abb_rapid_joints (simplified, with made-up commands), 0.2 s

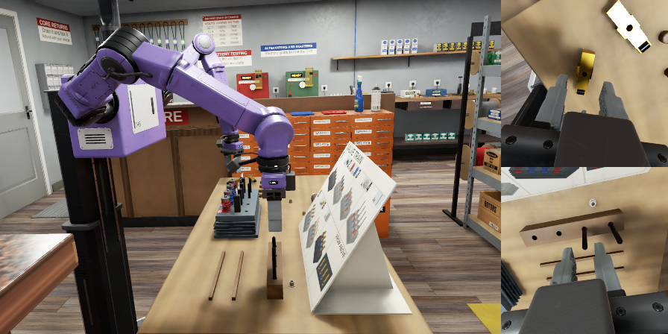R joints 121 35 21 73 -25 -67 21, 587 -387 155, 0 0 -100, 9 -100 0, 26. L joints 147 36 -15 130 100 24 -87, 334 367 80, 0 0 -100, 86 -51 0, 42. Torso joints 827. Base. Camera 663 -1134 474, -16 96 -25, 99 15 -5
T_ROB_R: MoveAbsJ [121.2,34.9,20.6,72.7,-24.9,-67.3,20.5], v10, fine, tool0;
T_ROB_R: g_MoveTo 25.6;
T_ROB_L: MoveAbsJ [146.6,35.9,-14.8,130.1,99.5,23.7,-87.1], v10, fine, tool0;
T_ROB_L: g_MoveTo 42.2;
Set_torso [827.2];
Set_base [0.0,0.0,0.0];

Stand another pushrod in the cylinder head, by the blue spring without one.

T_ROB_R: MoveAbsJ [120.1,34.7,20.7,72.3,-25.2,-66.3,20.2], v30, fine, tool0;
